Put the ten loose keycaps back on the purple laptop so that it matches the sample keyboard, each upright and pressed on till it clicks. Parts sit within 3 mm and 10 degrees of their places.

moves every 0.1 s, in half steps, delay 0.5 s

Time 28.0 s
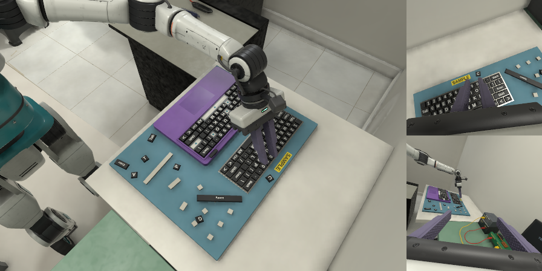C560 R399611241593519531536471411128e300655254 L541663325528589463420500440023e463605400

hold
hold
hold
L501508502500498500500
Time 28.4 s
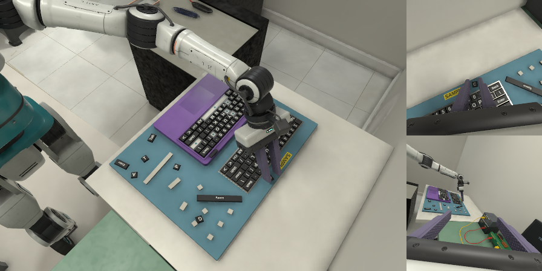C560 R399611241593519532536471411128e300655254 L543669317526588461417500444023e464607387

L500514500
L500516500500498500500
L500514500
L500510500
hold
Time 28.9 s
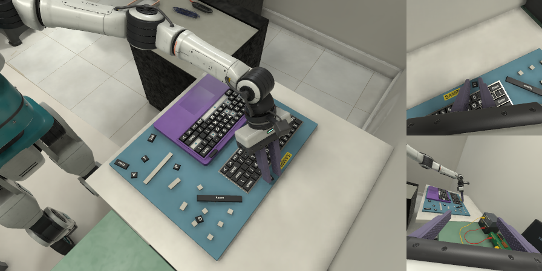C560 R399611241593519532536471411128e300655254 L543669317525588461417500445023e464607386

hold
L500500500500500500491
hold
hold
